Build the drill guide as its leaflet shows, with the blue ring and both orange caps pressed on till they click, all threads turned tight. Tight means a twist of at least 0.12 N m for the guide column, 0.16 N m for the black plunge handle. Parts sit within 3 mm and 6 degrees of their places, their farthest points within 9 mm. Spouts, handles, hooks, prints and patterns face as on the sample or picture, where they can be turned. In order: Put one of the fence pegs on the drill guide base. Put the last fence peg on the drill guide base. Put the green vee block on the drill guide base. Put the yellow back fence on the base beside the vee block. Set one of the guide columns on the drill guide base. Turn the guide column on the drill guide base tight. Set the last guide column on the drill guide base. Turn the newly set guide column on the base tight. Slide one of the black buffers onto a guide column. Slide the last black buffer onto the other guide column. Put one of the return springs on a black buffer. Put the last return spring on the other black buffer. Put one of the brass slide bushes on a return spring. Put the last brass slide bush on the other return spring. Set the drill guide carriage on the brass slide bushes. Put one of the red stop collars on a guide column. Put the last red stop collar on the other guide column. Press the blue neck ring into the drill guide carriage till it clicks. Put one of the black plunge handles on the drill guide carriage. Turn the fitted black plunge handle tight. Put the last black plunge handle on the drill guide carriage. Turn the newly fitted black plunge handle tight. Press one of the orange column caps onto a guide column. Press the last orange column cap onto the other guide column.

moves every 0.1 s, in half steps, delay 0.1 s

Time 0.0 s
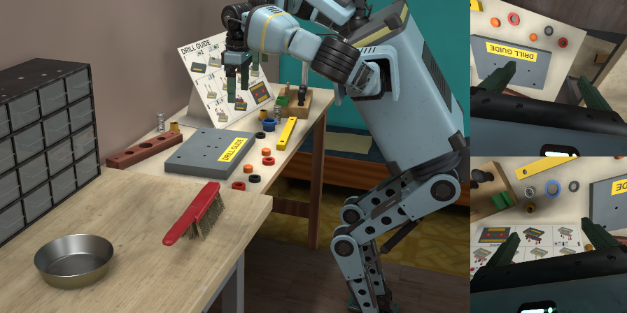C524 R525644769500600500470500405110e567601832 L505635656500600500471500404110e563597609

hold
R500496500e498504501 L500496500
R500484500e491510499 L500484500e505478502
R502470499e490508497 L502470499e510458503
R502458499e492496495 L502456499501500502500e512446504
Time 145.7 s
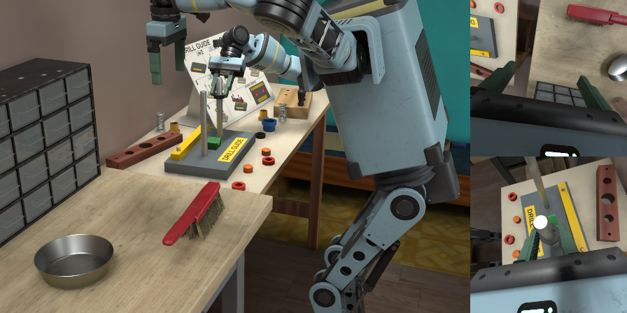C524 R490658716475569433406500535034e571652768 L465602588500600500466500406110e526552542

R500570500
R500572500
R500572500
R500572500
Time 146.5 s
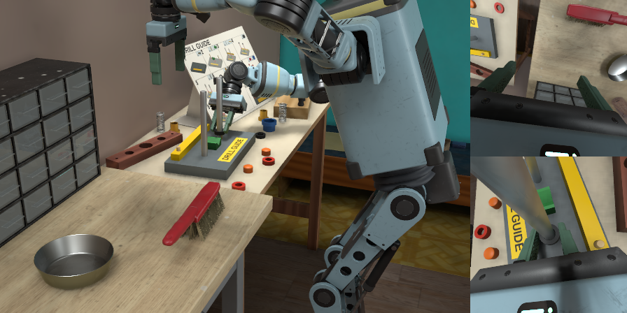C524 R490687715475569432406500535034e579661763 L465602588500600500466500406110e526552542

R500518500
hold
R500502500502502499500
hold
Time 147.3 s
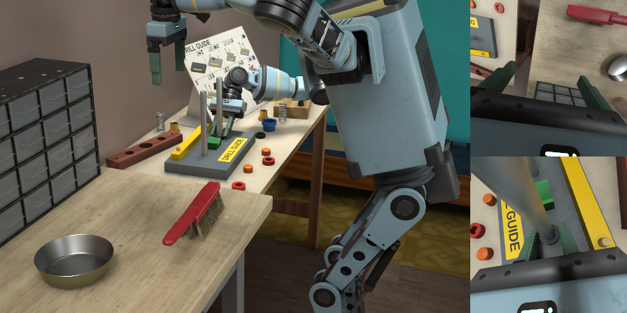C524 R490689715475570433406500535042e579661763 L465602588501600500466500406110e526552543

R498500501
R499498503
R506484515
R515468530502498499500
R530462539510486498500
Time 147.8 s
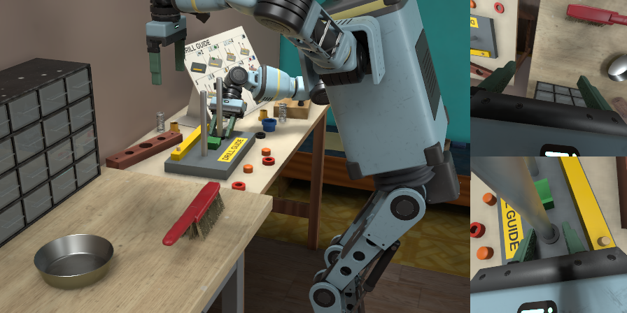C524 R491688717475570433406500535047e580661763 L465602588501600500466500406110e526552542

R548464541517474495500
R565478544524464494500
R577496548529456496510
R582508550533452497500
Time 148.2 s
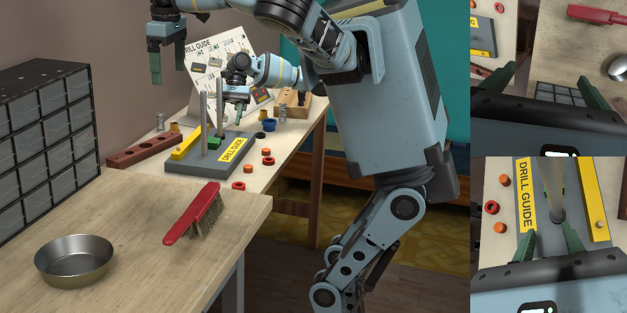C524 R502681727490579440401499515047e582653774 L465602588501600500466500406110e526552542

R582512550534450498505
R578522550533450501500
R571530548532452504500
R555540537529458507500
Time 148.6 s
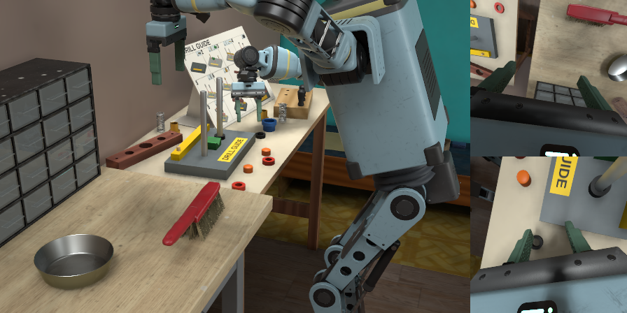C524 R518684736507591459401499483057e586649780 L465602588501600500466500406110e526552542

R535544526523466508500
R516530513512480503500
hold
hold
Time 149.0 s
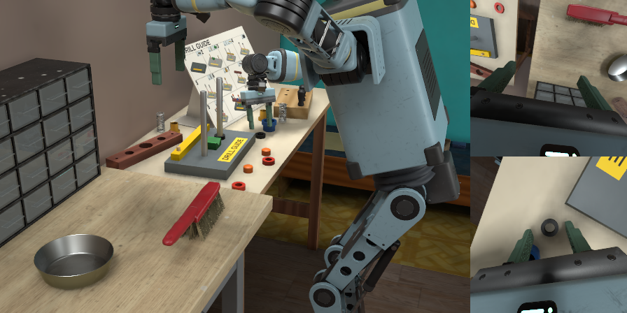C524 R526692742511597476409500459057e591648783 L465602588501600500466500406110e526552542

hold
R501516497
R502532495e504504498
R501534493
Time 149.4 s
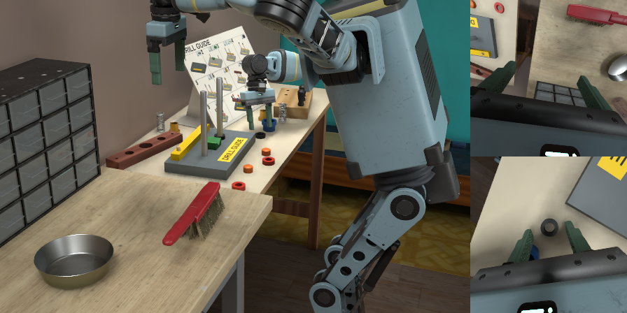C524 R526693742511597476409500459057e591648782 L465602588500600500466500406110e526552542

R501526497
R501516497
hold
hold
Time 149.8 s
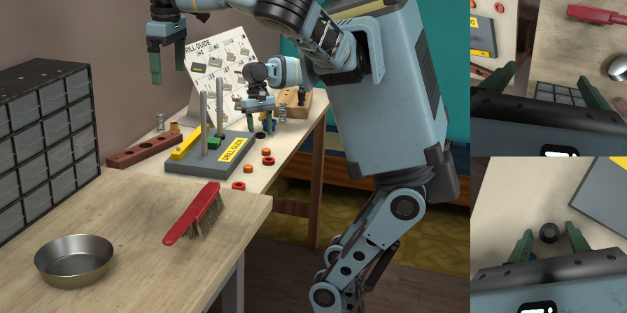C524 R526699741511597476409500459057e592649782 L465602588501600500466500406110e526552543

R500500500500500500497
hold
R500500500500500500497
hold
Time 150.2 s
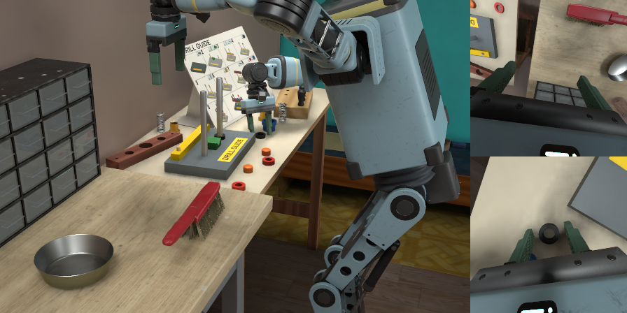C524 R526699741511597476409500459051e592649782 L465602588500600500466500406110e526552542

R500500500500500500497
hold
R500500500500500500497
hold
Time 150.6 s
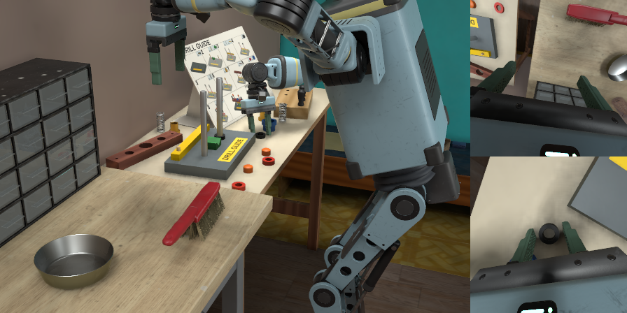C524 R526699741511597476409500459045e592649782 L465602588500600500466500406110e526552543

R500500500500500500497
hold
R500500500500500500497
hold
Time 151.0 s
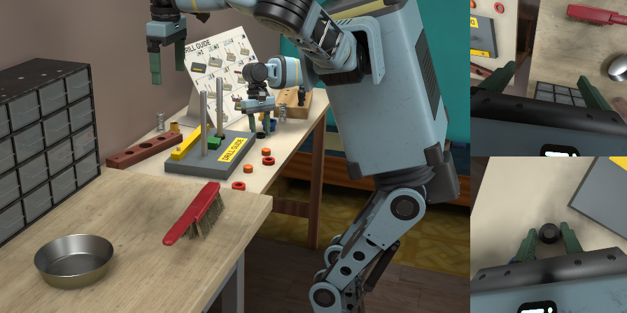C524 R526699741511597476409500459039e592649782 L465602588501600500466500406110e526552543

R500500500500500500497
hold
R500500500500500500497
hold
R500500500500500500497
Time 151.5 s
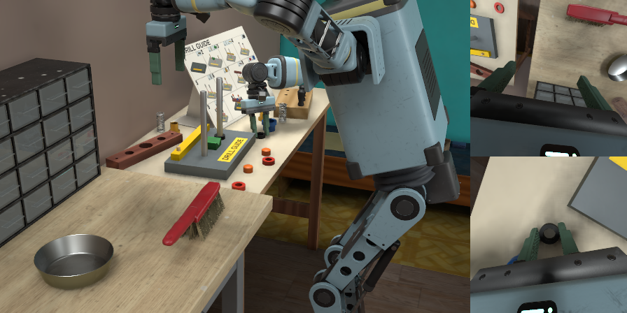C524 R526699741511597476409500459034e592649782 L465602588501600500466500406110e526552542

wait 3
R503476501500486500500
R503450501500468500500
R501434502501450502500
R503428501500438500500e457450523
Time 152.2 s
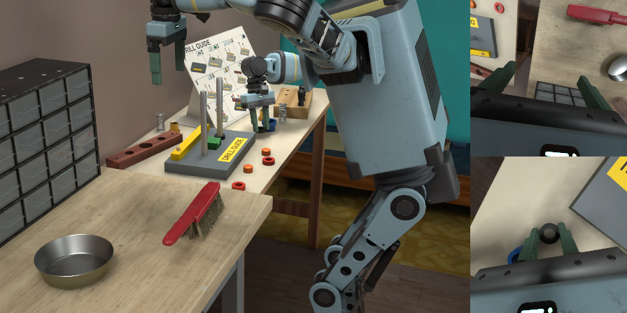C524 R527690741515597479420500440034e588646783 L465602588500600500466500406110e526552542

R501424502500432500500e451426532
R501424502502432499500e450416530
R500426500502434499500e451416523
R497426499500432500500e452414516
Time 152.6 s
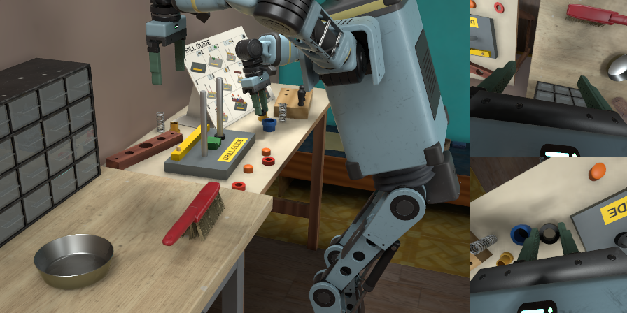C524 R527676742522597488453500412034e580633788 L465601588500600500466500406110e526552542

R494426496499432498500e454414509
R492426492499432498500e453412503
R488428488500432500500e455410497
R485430485500434500500e457410490
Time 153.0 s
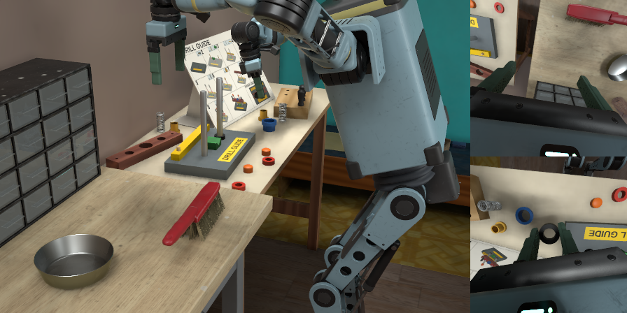C524 R525658740526597502509500400034e568610790 L465602588501600500466500406110e526552543

R481430480500434500500e455408482
R476434475500432500500e457406475
R471440469500432500500e456408464
R467444464500432500500e460412458
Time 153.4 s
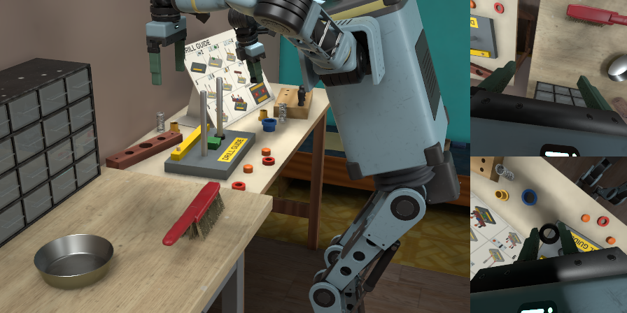C524 R520644735521597514556500417034e559590785 L465602588501600500466500406110e526552543

R464454457500432500500e461432456
R461460454500434500500e461442449
R457468449500432500500e460458447
R455472445501432502500e460476447
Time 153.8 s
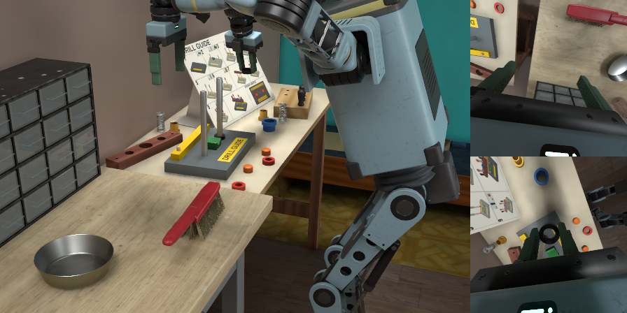C524 R512635725512597523589500455034e550577774 L465602588501600500466500406110e526552543

R454482443500432500500e461490449
R452488442500432500500e464494450
R451494441500432500500e466498451
R453496440500432500500e470502454
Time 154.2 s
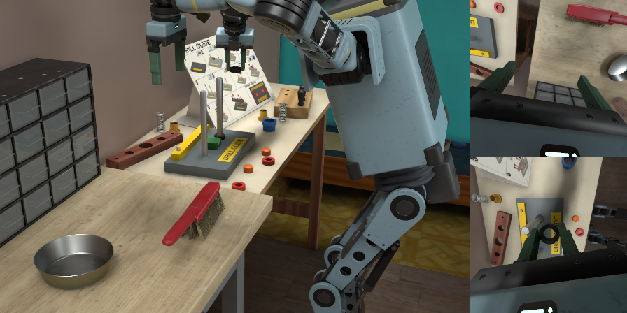C524 R503633714501597526600500498034e544575766 L465602588501600500466500406110e526552543

R452496438498432501500e472504455
R452500438498432501500e475504456
R452500438501432502500e477504456
R452502438501432502500e480504458
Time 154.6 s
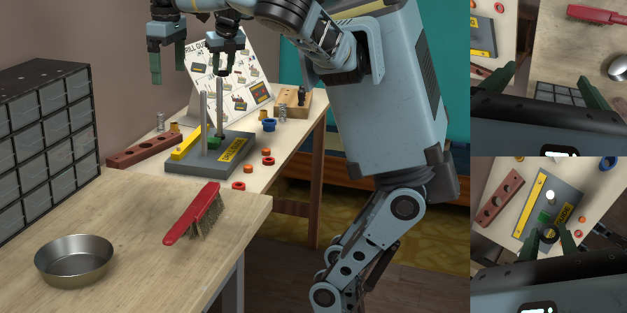C524 R492632701488597523588500547034e538576756 L465601588500600500466500406110e526552543

R452502438500432500500
R454506439500432500500
R459516444500436500500
R464520452499444503500e485530476
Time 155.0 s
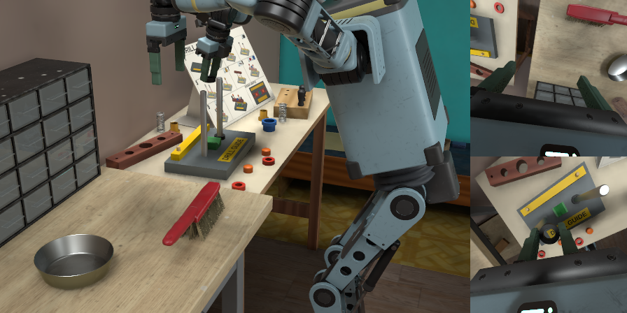C524 R481634686478597513550499587034e532579745 L465602588501600500466500406110e526552543

R479514472499464503500
hold
R499500498
hold
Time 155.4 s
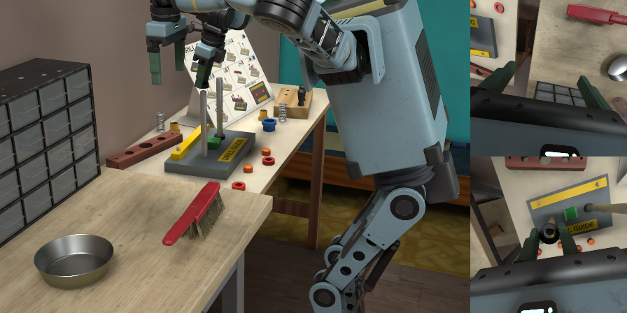C524 R478635683475596509536500593034e531582743 L465601588500600500466500406110e526552542

R500502500500500500496
R501510502500500500509
R501520502502500499500
R500526500
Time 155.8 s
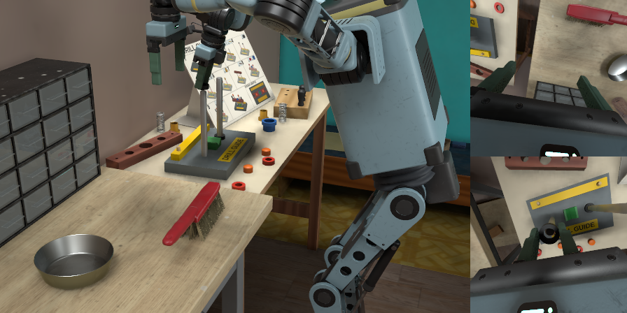C524 R478638683476596510536500593034e531583743 L465602588500600500466500406110e526552542

R500526500
R500526500504500509500
R500524500507500521500
R500520500511500530500
